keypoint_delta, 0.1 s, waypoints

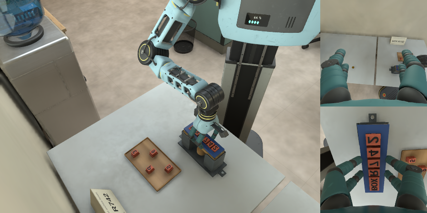R 118 766 506, 0 100 -1, -79 0 -61, 44, tips 18 -30 130, 19 31 130, -19 31 130, -19 -29 130. L 386 328 330, -59 61 -53, -68 -1 74, 112, tips 19 66 131, 19 -66 131, -19 -66 131, -19 66 131. Base. Camera 882, -4 75 66, 100 6 0

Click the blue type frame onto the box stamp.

R500493498487501494511501511t500514498i500475493m500476494r500523494 L499500498 B500500500
